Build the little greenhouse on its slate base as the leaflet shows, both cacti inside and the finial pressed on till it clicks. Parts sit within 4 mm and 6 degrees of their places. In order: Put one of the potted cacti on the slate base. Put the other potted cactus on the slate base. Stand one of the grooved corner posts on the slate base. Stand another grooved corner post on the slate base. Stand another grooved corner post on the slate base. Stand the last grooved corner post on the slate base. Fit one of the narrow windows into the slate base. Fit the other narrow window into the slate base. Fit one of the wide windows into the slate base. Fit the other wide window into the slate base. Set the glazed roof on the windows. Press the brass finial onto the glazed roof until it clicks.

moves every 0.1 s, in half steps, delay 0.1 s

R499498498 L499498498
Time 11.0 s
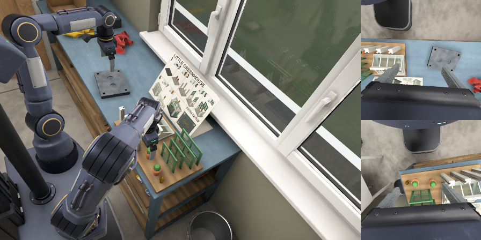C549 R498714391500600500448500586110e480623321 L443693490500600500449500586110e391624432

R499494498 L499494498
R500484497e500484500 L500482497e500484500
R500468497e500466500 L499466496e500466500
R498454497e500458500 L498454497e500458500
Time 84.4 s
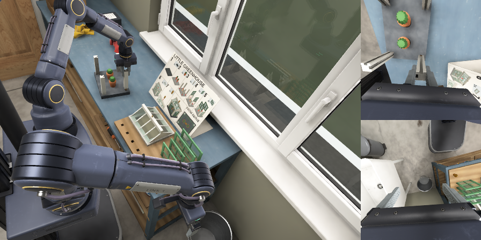C549 R532688315500600500457500590110e461597302 L459737524499600500592501539021e412629485

L499508499
L499508499
L499510499
L499508499
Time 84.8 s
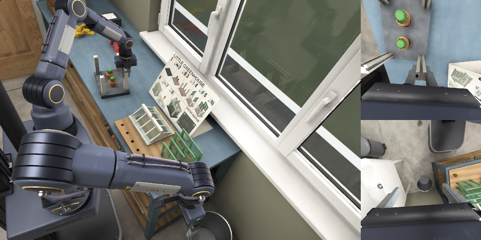C549 R532688315500600500457500590110e461597302 L459740524499600500592501539021e413630486

L499508499
L499508499
L499506499
hold
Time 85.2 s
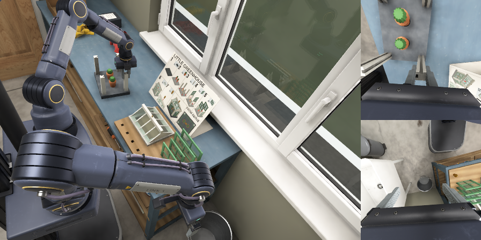C549 R532688315500600500457500590110e461597302 L459741524499600500592501539021e413631487

hold
L499500499500500500514
hold
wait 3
L499498499
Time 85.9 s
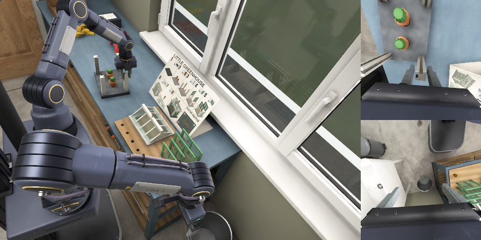C549 R532688315500600500457500590110e461598302 L459742524499600500592501539035e414631487

L499494499
L499476499
L500452497500500500486
L504426490
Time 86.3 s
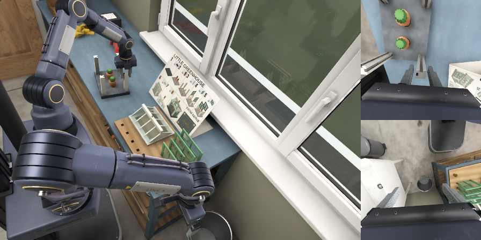C549 R532688315500600500457500590110e461597302 L459736524499600500592501539035e412628485

L510416476
L529442447500498500500
L545478417500496500500
L552500404500496500500
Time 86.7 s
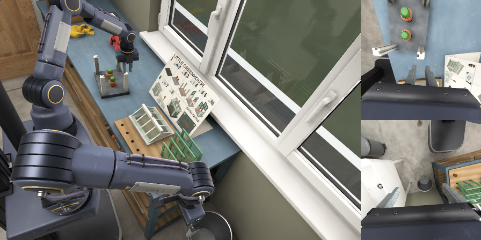C549 R532688315500600500457500590110e461597302 L465725513499600500592500540021e413620478

L552504404500496500500
L551504406500496500500
L552504404499494499500
L552506404
